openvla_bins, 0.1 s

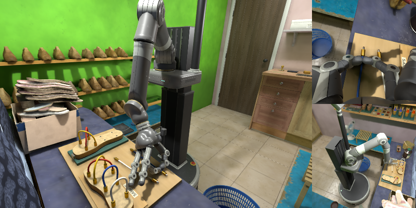R 17 267 642, 37 91 -19, -65 11 -76, 0, tips 0 -16 158, 30 125 157, 0 6 160, -30 125 156. Base. Camera 498, 3 -93 -36

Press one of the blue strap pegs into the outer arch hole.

128 123 127 128 128 128 0 128 128 128 128 128 128 128 128 128 128 128 128 128 128 128
